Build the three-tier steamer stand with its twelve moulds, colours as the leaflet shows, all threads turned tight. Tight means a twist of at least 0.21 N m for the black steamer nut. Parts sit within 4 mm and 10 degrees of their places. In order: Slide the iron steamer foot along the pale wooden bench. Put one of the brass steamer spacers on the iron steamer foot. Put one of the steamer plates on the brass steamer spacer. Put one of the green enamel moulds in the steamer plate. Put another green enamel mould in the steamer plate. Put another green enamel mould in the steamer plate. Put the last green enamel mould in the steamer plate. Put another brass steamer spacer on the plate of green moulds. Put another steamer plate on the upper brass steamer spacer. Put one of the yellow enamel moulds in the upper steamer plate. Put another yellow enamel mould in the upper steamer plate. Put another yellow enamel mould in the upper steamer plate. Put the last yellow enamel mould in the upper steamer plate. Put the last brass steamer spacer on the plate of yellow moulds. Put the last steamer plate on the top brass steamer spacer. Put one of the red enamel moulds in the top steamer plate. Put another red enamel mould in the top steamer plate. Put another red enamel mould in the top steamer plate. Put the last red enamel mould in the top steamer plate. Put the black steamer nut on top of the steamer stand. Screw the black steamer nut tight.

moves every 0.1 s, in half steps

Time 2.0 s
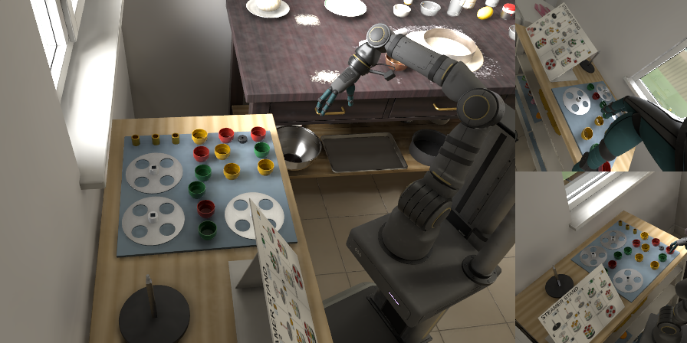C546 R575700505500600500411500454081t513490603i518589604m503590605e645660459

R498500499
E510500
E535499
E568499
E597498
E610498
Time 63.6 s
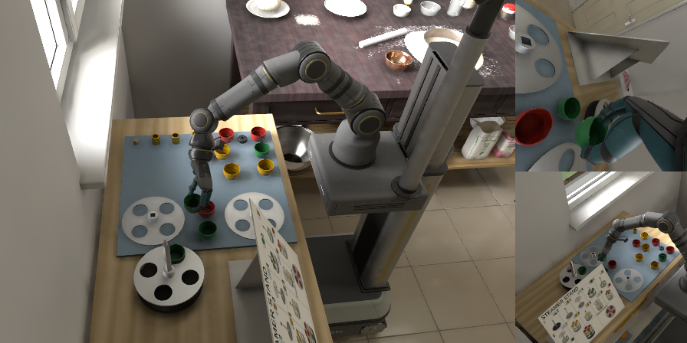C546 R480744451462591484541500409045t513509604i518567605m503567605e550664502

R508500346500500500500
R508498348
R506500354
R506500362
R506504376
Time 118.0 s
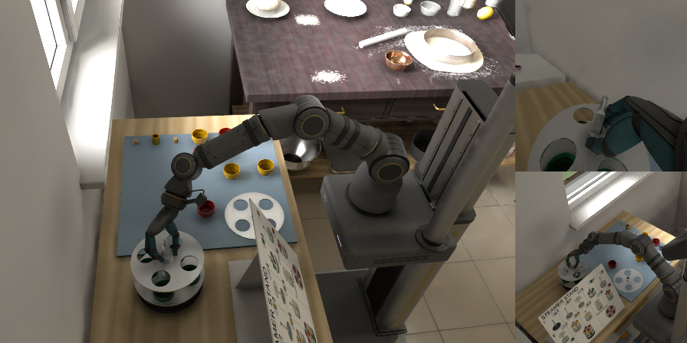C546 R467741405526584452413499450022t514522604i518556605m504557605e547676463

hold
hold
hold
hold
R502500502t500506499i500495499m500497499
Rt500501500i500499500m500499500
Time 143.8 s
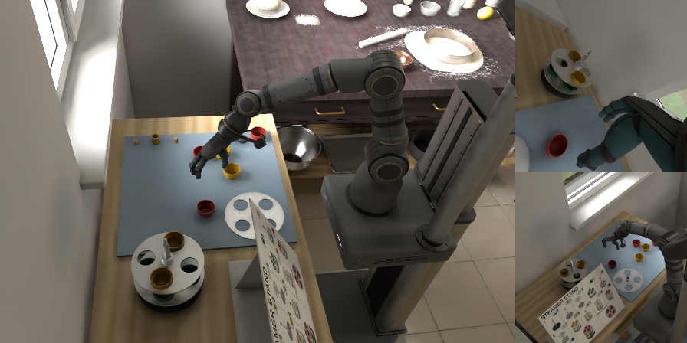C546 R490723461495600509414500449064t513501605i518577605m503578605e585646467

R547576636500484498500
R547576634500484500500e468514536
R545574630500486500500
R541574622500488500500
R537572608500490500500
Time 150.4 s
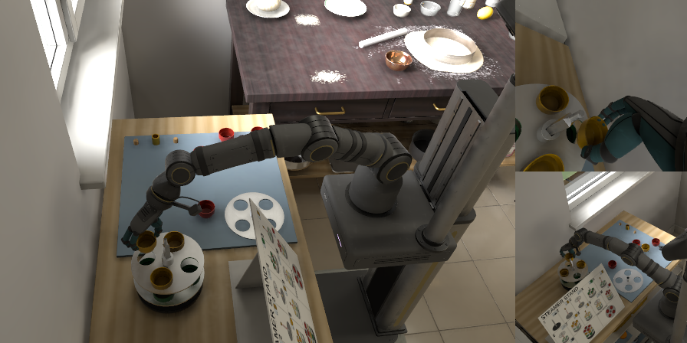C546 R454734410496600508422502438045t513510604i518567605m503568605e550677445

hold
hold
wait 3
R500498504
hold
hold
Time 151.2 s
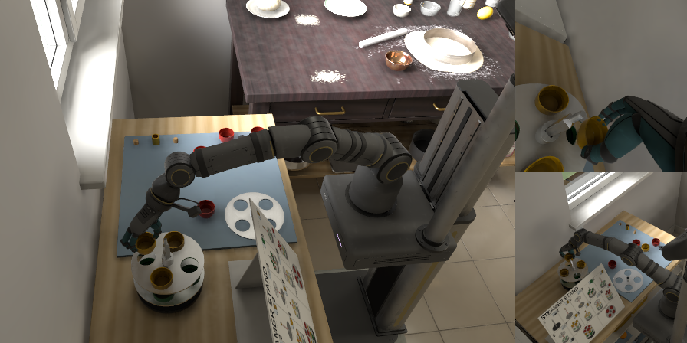C546 R454734410495600508422501438045t513510604i518567605m503568605e550678445

Rt499514498
hold
hold
R502502494
R504506486498500500500
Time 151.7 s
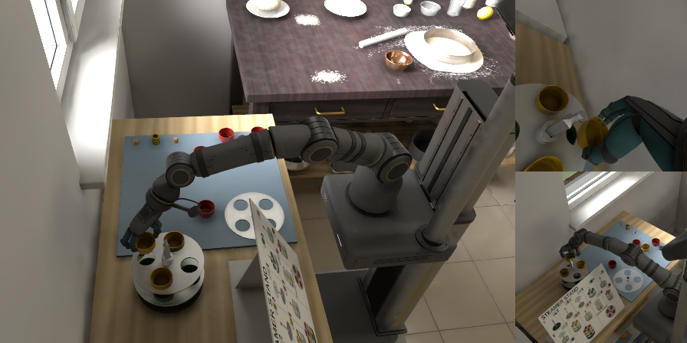C546 R454734409495600508422501438045t511510604i518567605m503568605e550678445

R504512482
R504516484t502514499
R502518492
R502518496
R500520500
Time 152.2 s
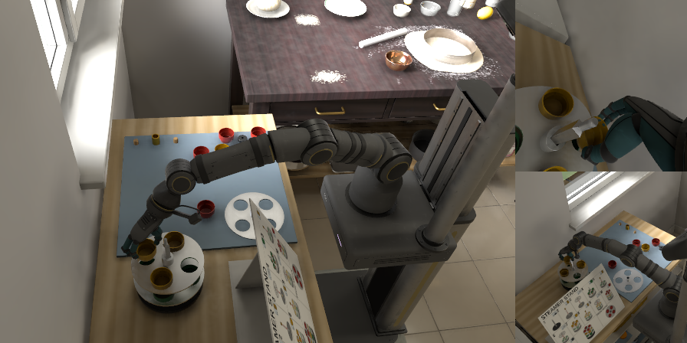C546 R455738407495600507422501438045t512510605i517567605m503568605e550679444

R500520502
R500522502
R500524502
R500524502
R500522502
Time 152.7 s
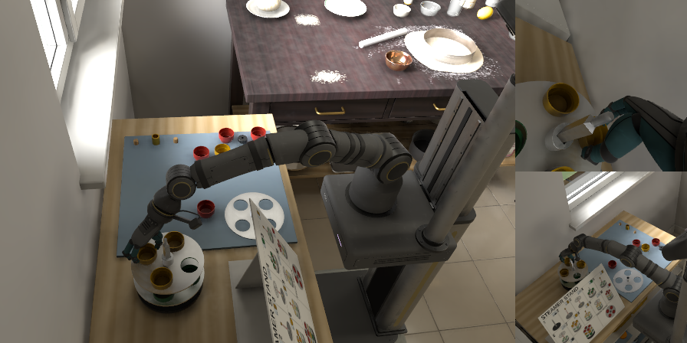C546 R455742407495600507422501438045t512510605i517567605m503568605e549680444

R500514502
hold
hold
hold
R500500502t501511499i500493499m500497500
Rt500504500i500498500m500499500
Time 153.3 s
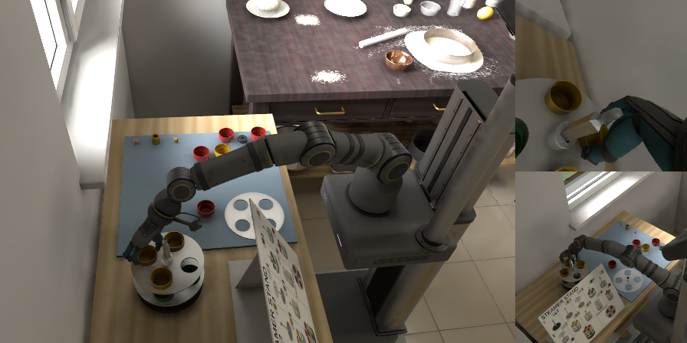C546 R455744407495600507422501438045t512510605i518567605m503568605e549680444

R500498502t500499500i500501500m500501500
R500492502t500499500i500501500m500501500
R502472506t500498500i500502500m500502500
R506454516t500498500i500502500m500502500
R516446548498498500500t500495500i500506500m500506500e522450522
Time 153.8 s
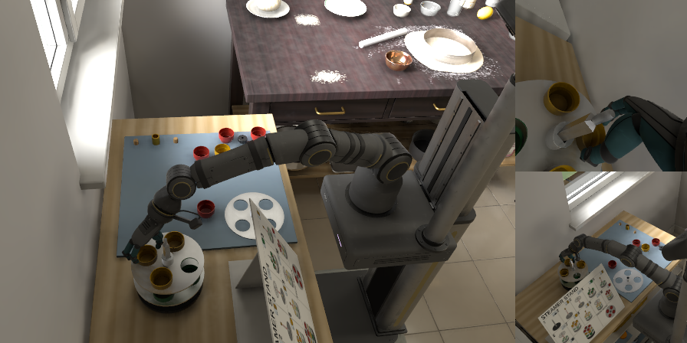C546 R455741407495600507422501438050t512507605i518570605m503570605e550679444

R527452584498496498500t500493500i500508500m500507500e530432542
R537466618498492498500m500506500e532424562
R543480638498490496500t501497500e533428576
R547494646496488496500e531440582
R549502648496486494500
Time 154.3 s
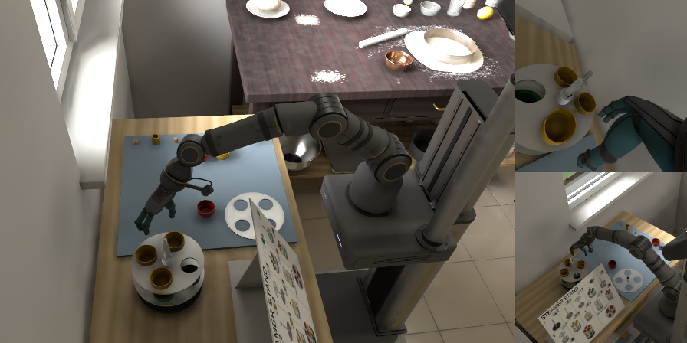C546 R461735427496600505425500434064t513501605i518578605m503577605e555666455

R549508650496484494500
R549510650496484494500
R549514650496484492500
R549516648496482492500
R547518648496482492500
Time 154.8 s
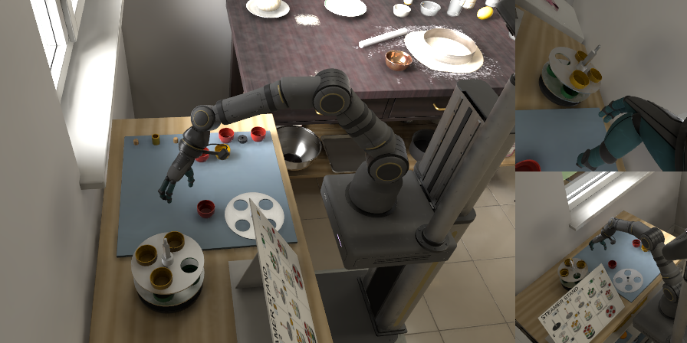C546 R471737455499600502432501427064t513501605i518578605m503577605e559661470

R547518648494482492500
R547518648494482494500
R547518648494482494500
R549518648496484494500
R547518648496484494500
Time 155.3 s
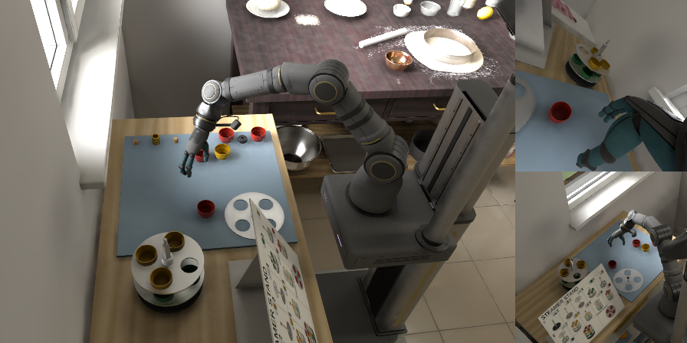C546 R480740483503600499441501419064t513501605i518578605m503577605e560664483

R549518648496484494500
R547520648496486494500
R547520642496488494500
R543522634498490494500
R539526618498490496500
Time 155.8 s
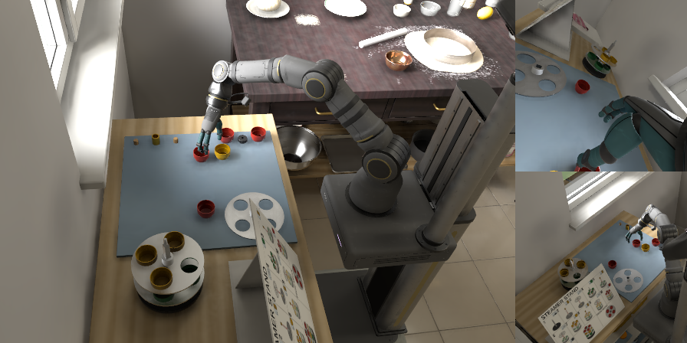C546 R489744510507600496449500414064t513501605i518578605m503577605e559672496

R533532600
R526540572
R518544546
R510534524
R504522510
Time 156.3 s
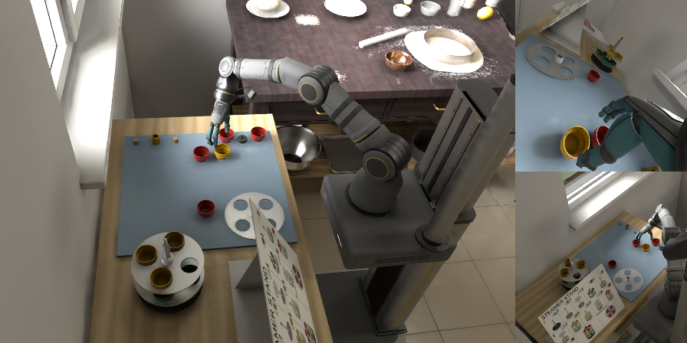C546 R494750524508600496452500413064t513501605i518578605m503577605e558681503

hold
hold
hold
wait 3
R498500496
hold
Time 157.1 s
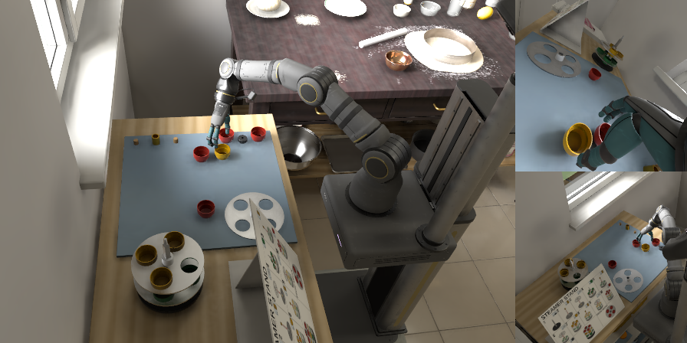C546 R494752524508600496451500413064t513501605i518578605m503577605e558682503

hold
hold
hold
R502514498
R506528498
R508544498
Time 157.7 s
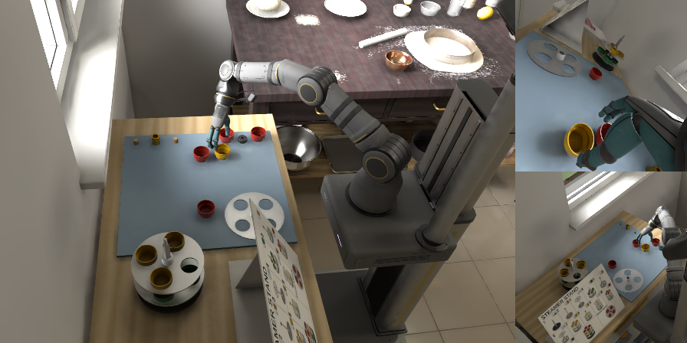C546 R494755524508600496452500413064t513501605i518578605m503577605e558682503

R510548498
R508546498
R508540498
R506528498
hold
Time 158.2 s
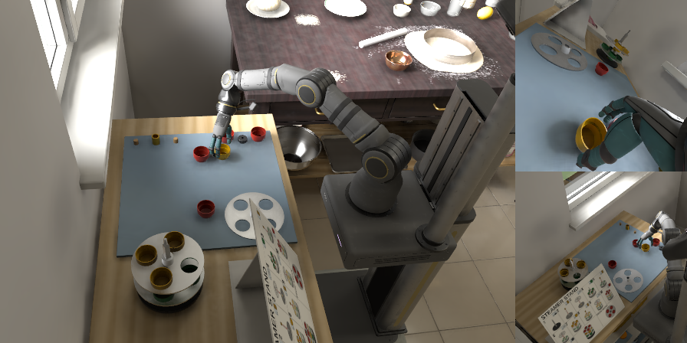C546 R496762524508600496451500413064t513501605i518578605m503577605e557684504

R500506500
hold
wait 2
R500500500t500502500i500498500m500497500
R500502500t500507500i500492500m500492500
Rt500511500i500488500m500488500
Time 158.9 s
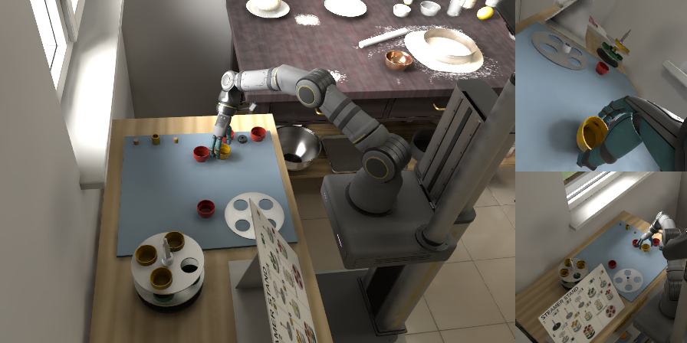C546 R496763524508600496451500413062t513502605i518577605m503576605e557685504

R500504500t500511500i500489500m500489500
Rt500508500i500495500m500495500
R500504500t500501500i500499500m501500500
R500502500t500507499i500496499m501499499
R500496498t500512499i500493499m500497499
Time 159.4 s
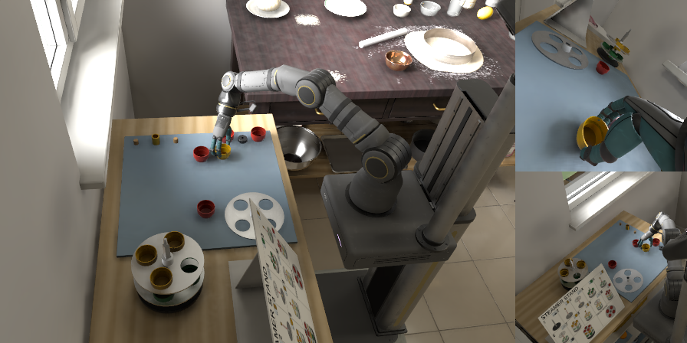C546 R496764524508600496451500413047t513509605i518568605m504568605e557685505

R500472498t501513499i500492499m500496499e498486490
R498444490t501514498i499490499m500494499
R496418468500498500500
R492406436m500494499
R487410402500496498500
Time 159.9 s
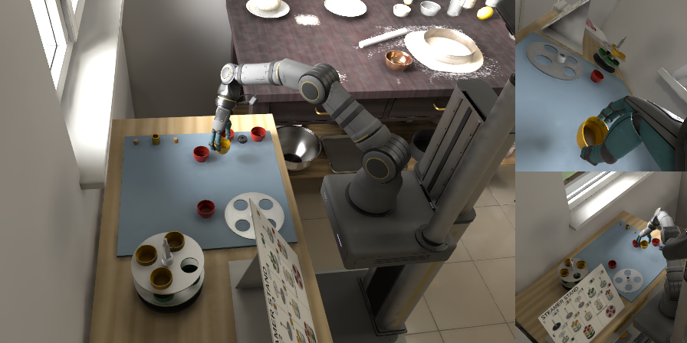C546 R495754520508600496452500412045t513509604i518567605m503567605e558678501

R485420378500494498500
R483432362500492498500
R483440354500490500500
R483444352500490500500
R483446350498488500500
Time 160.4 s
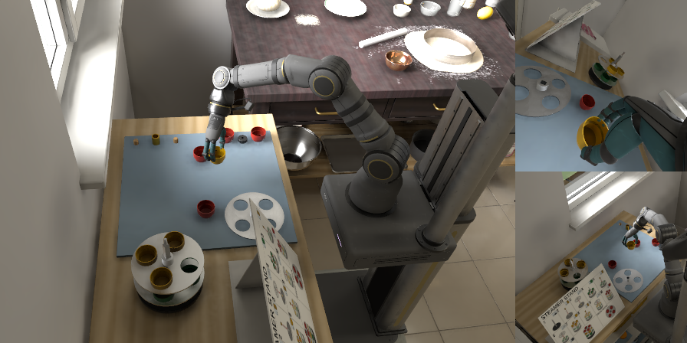C546 R492740493508600497457501410045t513509604i517567605m503567605e561665488

R483448350498488500500
R481450350498488500500
R481456348500488500500
R481464346500488500500
R481472344500488500500
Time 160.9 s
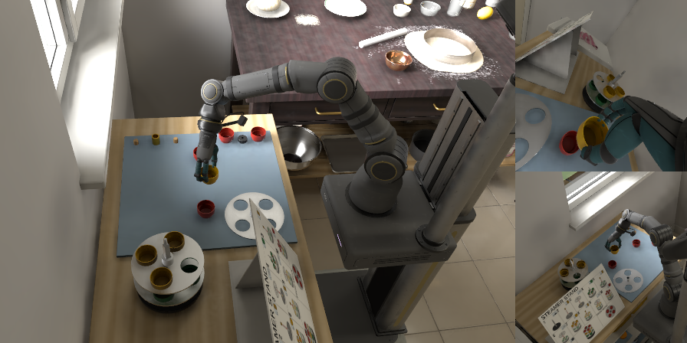C546 R488732467508600498463501407045t513509604i517567605m503567605e563659478

R483480344500488500500
R483488344500488500500
R483494344498490500500
R481498342498490500500
R481500344498490500500
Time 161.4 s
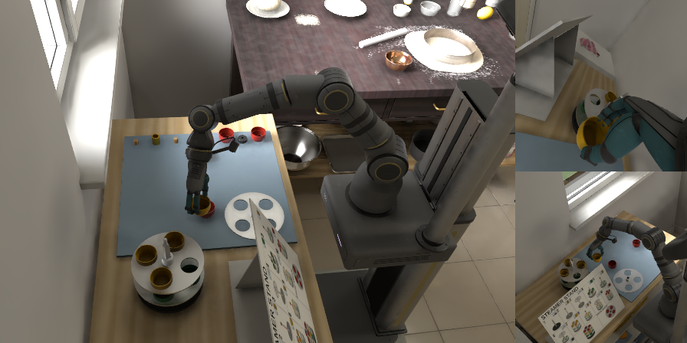C546 R484730434509600498471501404045t513509604i517567605m503567605e560660469

R481500348500492500500
R483502356500492500500
R485504370
R487510386498496502500
R491520414498496502500
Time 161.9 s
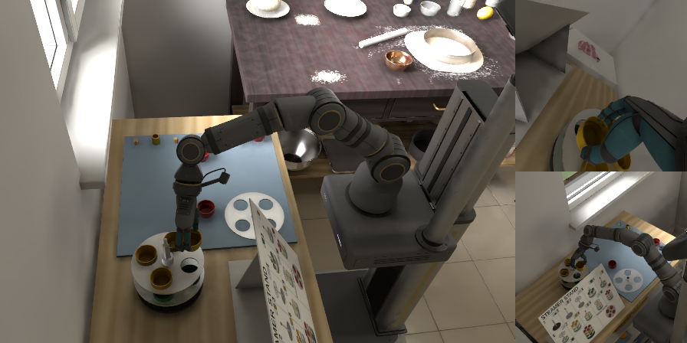C546 R481730410510600499475502403045t513509604i517567605m503567605e554667458

R494526440
R496524466
hold
hold
hold
